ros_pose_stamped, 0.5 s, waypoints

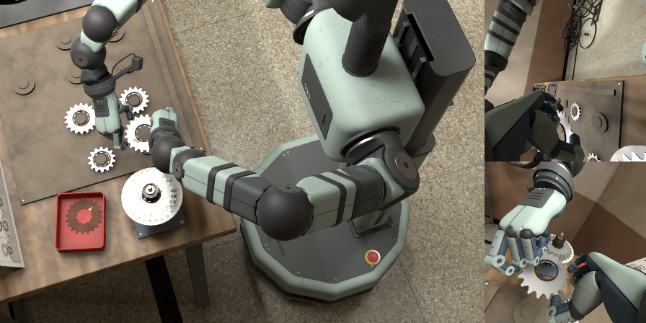R 509 -91 989, -36 13 -93, 42 91 -3, 31, tips 13 10 91, 13 69 91, 5 37 63, -8 34 56. L 451 -63 989, 31 -19 -93, 45 89 -4, 31, tips 13 -10 91, 13 -69 92, 5 -37 62, -8 -34 56. Base. Camera 506 592 2453, -13 -35 -93, -95 31 1
right_pose: {position: {x: 0.5090, y: -0.0914, z: 0.9888}, orientation: {x: -0.212, y: -0.958, z: -0.026, w: 0.191}}
right_gripper: {position: 0.0307}
right_thumb: {thumb_x: 0.0127, thumb_y: 0.0098, thumb_z: 0.0909}
right_index: {index_x: 0.0127, index_y: 0.0693, index_z: 0.0914}
right_middle: {middle_x: 0.0052, middle_y: 0.0368, middle_z: 0.0626}
right_ring: {ring_x: -0.0083, ring_y: 0.0339, ring_z: 0.0557}
left_pose: {position: {x: 0.4506, y: -0.0628, z: 0.9892}, orientation: {x: 0.222, y: 0.957, z: -0.061, w: 0.176}}
left_gripper: {position: 0.0305}
left_thumb: {thumb_x: 0.0125, thumb_y: -0.0096, thumb_z: 0.0908}
left_index: {index_x: 0.0128, index_y: -0.0686, index_z: 0.0915}
left_middle: {middle_x: 0.0048, middle_y: -0.0367, middle_z: 0.0622}
left_ring: {ring_x: -0.0085, ring_y: -0.0339, ring_z: 0.0556}
base: {forward: 0.0000, left: 0.0000, turn_left: 0.000}

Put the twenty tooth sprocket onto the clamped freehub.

right_pose: {position: {x: 0.5078, y: -0.0874, z: 0.9910}, orientation: {x: -0.218, y: -0.956, z: -0.027, w: 0.192}}
right_gripper: {position: 0.0297}
right_thumb: {thumb_x: 0.0134, thumb_y: 0.0100, thumb_z: 0.0909}
right_index: {index_x: 0.0129, index_y: 0.0669, index_z: 0.0921}
right_middle: {middle_x: 0.0052, middle_y: 0.0373, middle_z: 0.0623}
right_ring: {ring_x: -0.0088, ring_y: 0.0339, ring_z: 0.0553}
left_pose: {position: {x: 0.4529, y: -0.0594, z: 0.9919}, orientation: {x: 0.234, y: 0.954, z: -0.064, w: 0.175}}
left_gripper: {position: 0.0295}
left_thumb: {thumb_x: 0.0110, thumb_y: -0.0100, thumb_z: 0.0907}
left_index: {index_x: 0.0119, index_y: -0.0672, index_z: 0.0913}
left_middle: {middle_x: 0.0048, middle_y: -0.0367, middle_z: 0.0623}
left_ring: {ring_x: -0.0085, ring_y: -0.0333, ring_z: 0.0560}
base: {forward: 0.0001, left: 0.0000, turn_left: 0.000}
